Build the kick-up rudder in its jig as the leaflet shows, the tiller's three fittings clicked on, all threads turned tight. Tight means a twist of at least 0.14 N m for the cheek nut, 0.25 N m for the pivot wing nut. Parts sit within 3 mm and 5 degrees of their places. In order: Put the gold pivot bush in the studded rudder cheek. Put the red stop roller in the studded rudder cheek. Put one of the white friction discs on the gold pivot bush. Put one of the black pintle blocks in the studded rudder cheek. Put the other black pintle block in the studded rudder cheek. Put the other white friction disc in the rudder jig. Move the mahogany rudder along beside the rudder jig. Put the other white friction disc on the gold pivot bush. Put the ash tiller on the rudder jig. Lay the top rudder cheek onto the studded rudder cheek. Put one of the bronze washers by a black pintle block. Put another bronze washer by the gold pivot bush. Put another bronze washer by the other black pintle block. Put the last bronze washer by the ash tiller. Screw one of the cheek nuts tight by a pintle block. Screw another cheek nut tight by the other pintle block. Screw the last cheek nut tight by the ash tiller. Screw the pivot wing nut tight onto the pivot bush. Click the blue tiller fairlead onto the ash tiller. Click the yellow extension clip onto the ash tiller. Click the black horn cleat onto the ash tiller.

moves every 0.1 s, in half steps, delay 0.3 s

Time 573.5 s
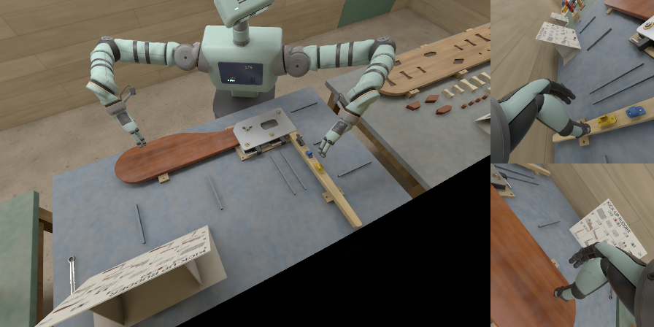C559 R395669380500600500556500417052t513507605i517571606m503572606e358634468 L567669366504600494570502571052t513493604i518428605m504428605e620629447

done
